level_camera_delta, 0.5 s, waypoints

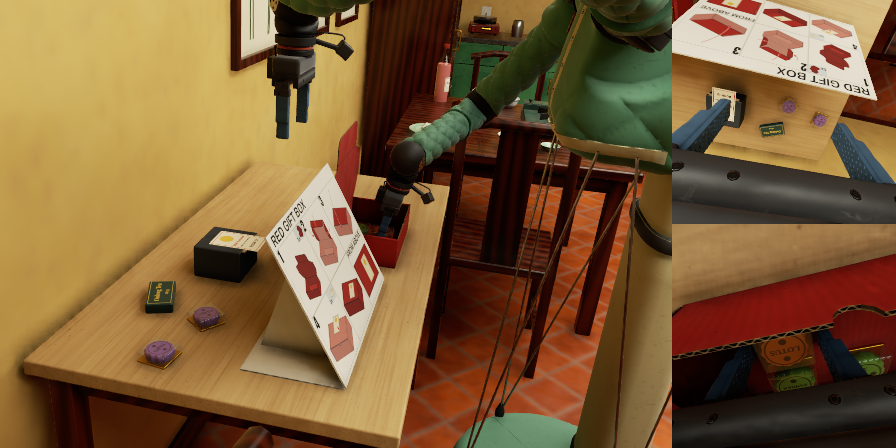R 165 673 1549, -21 98 4, -22 0 -98, 69. L -59 289 1118, 0 100 0, -22 0 -98, 110. Base. Camera 696, 2 39 92, 100 -6 0

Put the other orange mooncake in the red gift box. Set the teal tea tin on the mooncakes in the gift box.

R505464500 L469537501502516502474 B500500500
